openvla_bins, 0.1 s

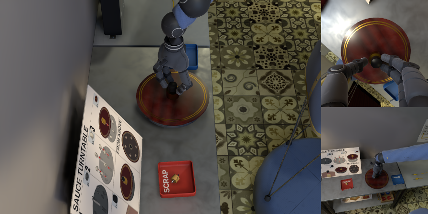R 43 -73 1778, 1 64 77, -70 -55 47, 33, tips 0 -29 176, 15 27 178, -15 27 178. Base. Camera 1422, -1 -64 -77

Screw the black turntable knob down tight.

128 128 129 128 117 115 42 128 128 128 128 128 128 128 128 128 128 128 128
